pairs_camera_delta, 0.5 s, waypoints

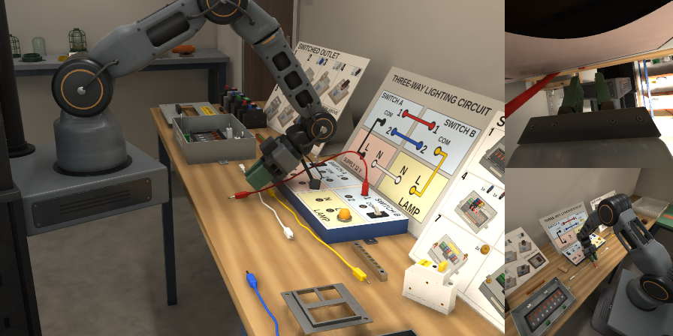R 4 25 1202, -74 65 16, 10 34 -93, 23. Base. Camera 492, 1 -94 -35

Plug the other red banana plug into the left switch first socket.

position x=-20 y=+26 z=+16 rotation rx=+0.1 ry=-1.8 rz=-1.4 | base forward=+0 left=+0 turn_left=+0.0
